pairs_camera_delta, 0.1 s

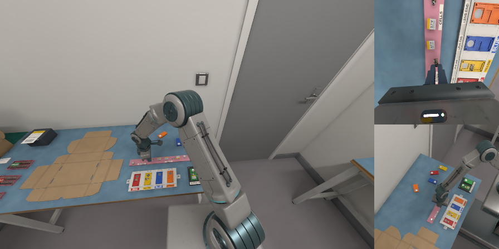R -234 215 774, 0 73 68, 23 66 -71, 6. Base. Camera 734, 0 -73 -68

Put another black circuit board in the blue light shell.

position x=+24 y=+23 z=-40 rotation rx=+0.0 ry=+2.9 rz=+2.7 grip=+1 | base forward=+0 left=+0 turn_left=+0.0
